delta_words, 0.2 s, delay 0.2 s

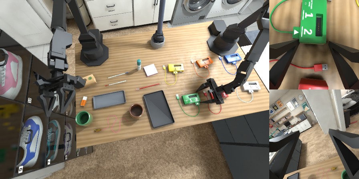R -263 390 80, 14 11 -98, -91 42 -8, 66. L 380 732 237, -56 82 -8, -17 -2 99, 66. Camera 748, -2 93 37, 100 3 0

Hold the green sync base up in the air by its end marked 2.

R right 2 near 1 tipaway 0 L near 2 tipaway 0 close 5
